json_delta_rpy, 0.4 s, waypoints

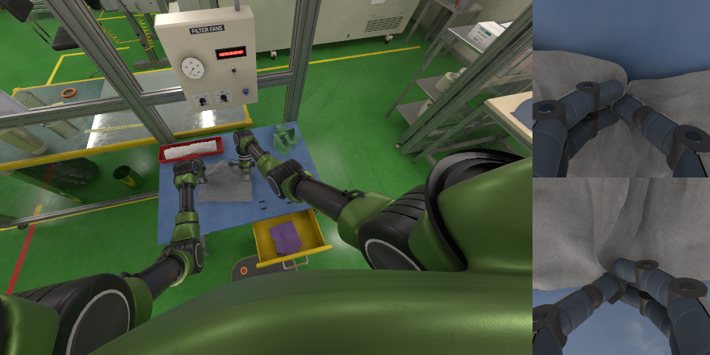R 573 -27 844, 1 0 -100, 98 -19 1, 0, tips 0 -9 145, 12 2 147, -12 3 146. L 607 205 846, 0 1 -100, 99 -17 0, 0, tips 0 4 145, 12 -7 147, -12 -7 147. Base. Camera 96 -14 1709, 45 -11 -88, -23 -97 0

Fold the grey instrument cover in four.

{"right": {"position": {"x": 1.2, "y": 0.2, "z": 0.1}, "thumb": {"thumb_x": 0.0, "thumb_y": 22.8, "thumb_z": -12.6}, "index": {"index_x": 0.0, "index_y": -18.0, "index_z": -10.0}, "middle": {"middle_x": 0.0, "middle_y": -16.3, "middle_z": -8.7}}, "left": {"position": {"x": 1.1, "y": 0.1, "z": -0.3}, "thumb": {"thumb_x": 0.0, "thumb_y": -23.8, "thumb_z": -14.4}, "index": {"index_x": 0.0, "index_y": 20.1, "index_z": -10.4}, "middle": {"middle_x": 0.0, "middle_y": 19.2, "middle_z": -9.1}}, "base": {"forward": -0.1, "left": -0.2, "turn_left": 0.0}}
